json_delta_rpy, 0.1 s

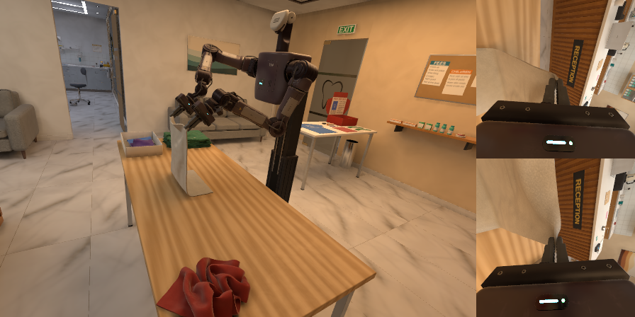R 632 -122 1153, 75 0 -67, 67 0 75, 4. L 630 130 1154, 75 1 -67, 67 0 75, 4. Base. Camera 957 1105 1423, -50 -79 -36, -86 49 11

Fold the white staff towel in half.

{"right": {"position": {"x": 10.6, "y": -0.1, "z": -10.6}, "rotation": {"roll": 0.0, "pitch": 0.5, "yaw": -0.1}, "grip": 0.00}, "left": {"position": {"x": 9.6, "y": 0.2, "z": -10.0}, "rotation": {"roll": -0.4, "pitch": 0.4, "yaw": 0.1}, "grip": 0.01}}
